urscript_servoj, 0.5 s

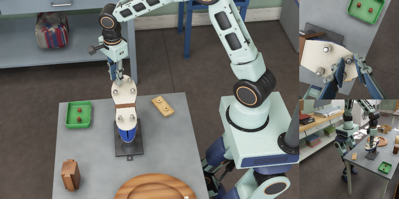R joints 45 28 23 96 -13 58 127, 479 -238 223, 0 0 -100, 57 -82 0, 25. Torso joints 381. Base. Camera 447 863 1267, -6 -68 -73, -99 10 -2
servoj([0.7871, 0.4968, 0.3966, 1.6688, -0.2187, 1.0156, 2.2104])
rq_move(208)
set_torso([0.381])
set_base([0.000, 0.000, 0.0000])

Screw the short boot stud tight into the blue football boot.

servoj([0.9216, 0.5238, 0.5833, 1.6676, -0.3312, 1.0404, 1.4312])
set_base([0.000, 0.000, -0.0001])
